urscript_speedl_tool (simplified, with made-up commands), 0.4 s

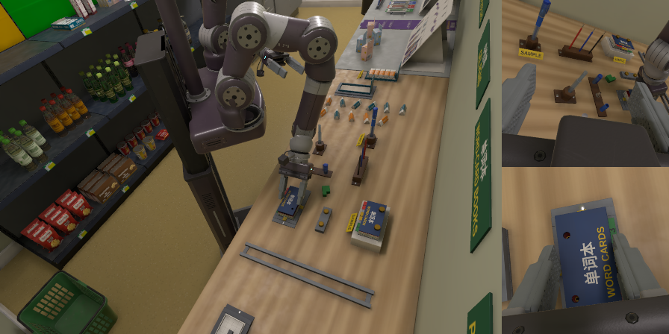R -2 761 592, -29 79 -54, -88 -1 47, 53. L 61 555 1021, 59 29 -75, -68 -33 -66, 94. Base. Camera 813, -12 71 70, 98 17 0

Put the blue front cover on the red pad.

right: speedl(in_tool([-0.012, 0.001, 0.008, 0.01, 0.00, -0.02]), a=5)
right: rq_move(132)
left: speedl(in_tool([0.000, 0.000, 0.000, 0.00, 0.00, 0.00]), a=5)
left: rq_move(0)
set_base([0.000, 0.000, 0.000])
